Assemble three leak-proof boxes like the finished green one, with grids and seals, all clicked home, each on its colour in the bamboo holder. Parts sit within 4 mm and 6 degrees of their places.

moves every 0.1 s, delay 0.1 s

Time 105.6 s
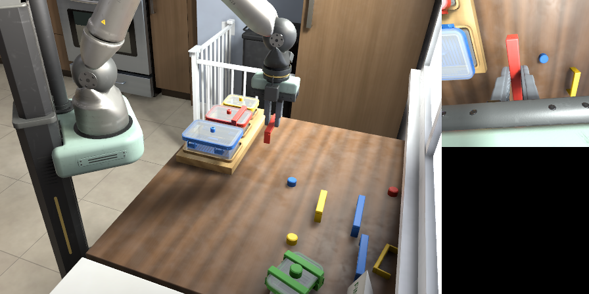C533 R526633491500600500594500466015e453522508

R462499556
R461502555500501501500
R462505554
R463507554500501501500
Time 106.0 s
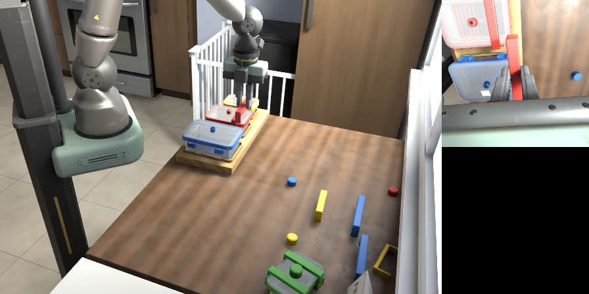C533 R508633516500600499593500464015e439517514

R466510549
R471513541501501500500
R481515527501501500500
R490513514
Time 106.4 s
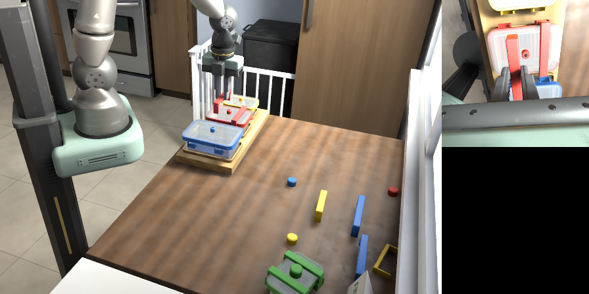C533 R496638533500600499593500463015e434516517

R497508505
hold
R500500500
hold
R500501500
R500505500501500500500
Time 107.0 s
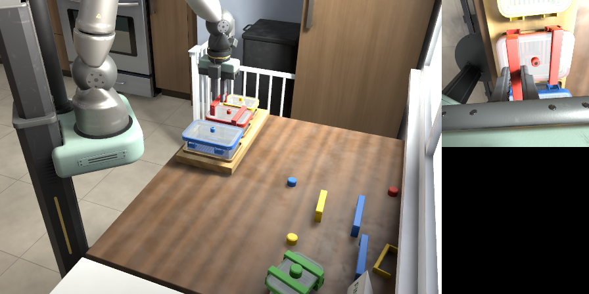C533 R495641535499600499593500463015e436516518

R501510500
R501513500
R500514500
R500514500
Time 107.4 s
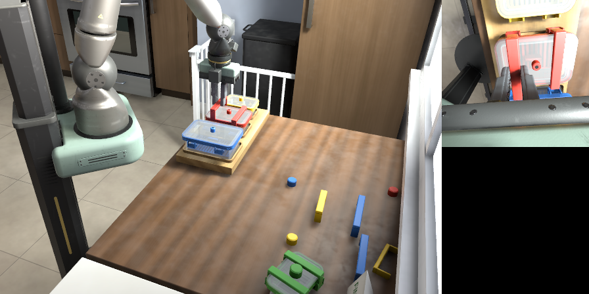C533 R495646535499600500593501463015e440518520

R500514500
R500513500
R500511499
R500511500
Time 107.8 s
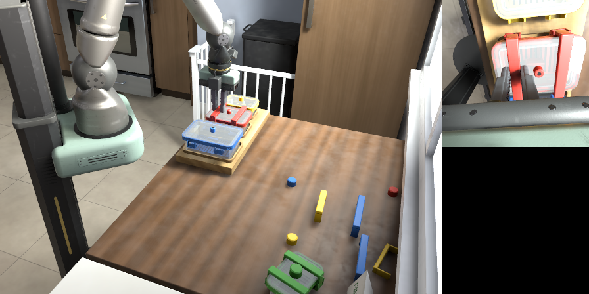C533 R495650535500600500593500463015e443519521

R500510500
R500507500
R500502500
R500499500
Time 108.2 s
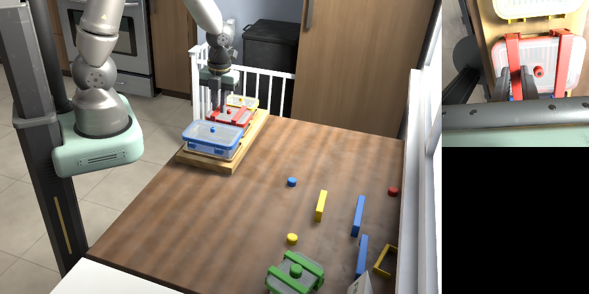C533 R495650535499600500593501463015e443519521

R500496500
hold
R500497500
hold
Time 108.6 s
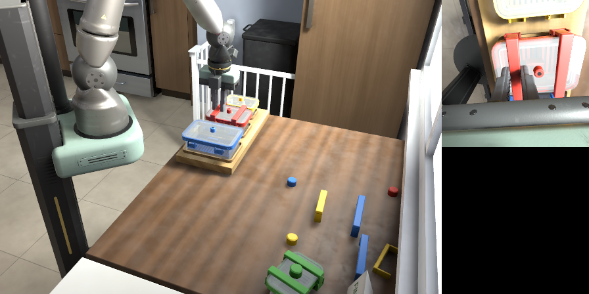C533 R495649535499600500593501463015e442518520

hold
hold
R500501500
R500503500500500500515
hold
